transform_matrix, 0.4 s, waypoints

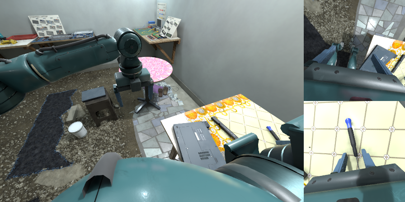R 78 -765 27, 36 -18 -91, -44 -90 0, 44. L 410 -71 278, 0 0 -100, 0 -100 0, 110. Base. Head -20 45. Camera 106 -28 570, 66 -24 -71, -34 -94 0
right matrix: 0.818 -0.444 0.364 0.078 -0.407 -0.896 -0.177 -0.765 0.405 -0.003 -0.914 0.027; gripper: 0.044
left matrix: 1.000 0.000 0.000 0.410 0.000 -1.000 0.000 -0.071 0.000 0.000 -1.000 0.278; gripper: 0.110
base: 0.000 0.000 0.000
head: -0.351 0.784

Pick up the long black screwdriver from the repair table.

right matrix: 0.819 -0.444 0.364 0.077 -0.407 -0.896 -0.177 -0.765 0.405 -0.003 -0.914 0.020
